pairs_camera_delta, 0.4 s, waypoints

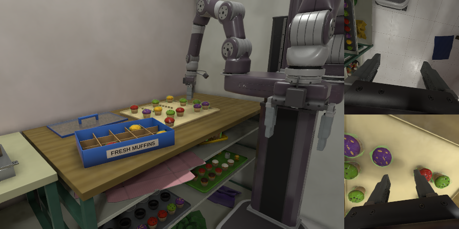R 106 -104 1250, -4 97 23, -25 22 -94, 55. L 272 50 470, 2 96 28, 72 18 -67, 94. Base. Camera 358, -2 -96 -28

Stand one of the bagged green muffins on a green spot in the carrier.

R: position x=+50 y=-37 z=+139 rotation rx=+3.7 ry=-0.3 rz=+2.2 | L: position x=+0 y=+0 z=+0 rotation rx=-0.1 ry=+0.0 rz=+0.0 | base forward=+0 left=+0 turn_left=+0.0
